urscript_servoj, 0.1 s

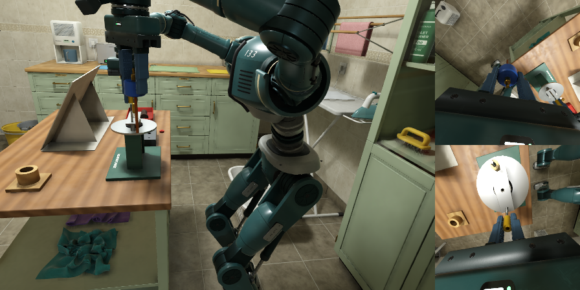R joints 112 9 -102 79 -67 87 -25, 473 8 249, -1 0 -100, -100 -2 1, 15. L joints 136 58 -111 97 115 -105 76, 421 318 356, 1 0 -100, 62 -79 0, 39. Torso joints 380. Base. Camera 353 859 469, -17 -90 -40, -99 16 6
servoj([1.9505, 0.1612, -1.7719, 1.3720, -1.1693, 1.5233, -0.4339]) # right
rq_move(220) # right
servoj([2.3672, 1.0071, -1.9460, 1.6963, 2.0077, -1.8247, 1.3303]) # left
rq_move(166) # left
set_torso([0.380])
set_base([0.000, 0.000, 0.0000])

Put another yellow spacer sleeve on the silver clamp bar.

servoj([1.9494, 0.1613, -1.7951, 1.3832, -1.1659, 1.4967, -0.4321]) # right
rq_move(255) # right
servoj([2.3673, 1.0080, -1.9461, 1.6980, 2.0074, -1.8243, 1.3310]) # left
rq_move(255) # left
set_base([0.000, 0.000, 0.0003])
